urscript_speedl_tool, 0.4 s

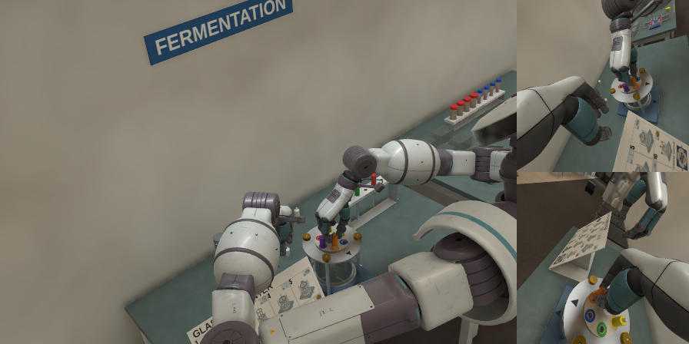R 102 1131 1297, -1 100 1, -88 -1 -47, 3, tips 23 41 153, 24 74 154, 9 56 79. L -52 1046 1184, -1 100 0, -17 -1 -99, 30, tips 22 -33 153, 34 -84 155, 9 -83 154. Base. Camera 1378, -7 55 83, 99 12 0

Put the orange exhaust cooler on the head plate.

speedl(in_tool([0.002, 0.000, 0.018, 0.00, 0.00, 0.00]), a=5) # right
rq_move(255) # right
set_thumb([0.000, 0.000, 0.000]) # right
set_index([0.000, 0.000, 0.000]) # right
set_middle([0.000, 0.000, 0.000]) # right
speedl(in_tool([0.000, 0.000, 0.000, 0.00, 0.00, 0.00]), a=5) # left
rq_move(190) # left
set_thumb([0.000, 0.000, 0.000]) # left
set_index([0.000, 0.000, 0.000]) # left
set_middle([0.000, 0.000, 0.000]) # left
set_base([0.000, 0.000, 0.000])
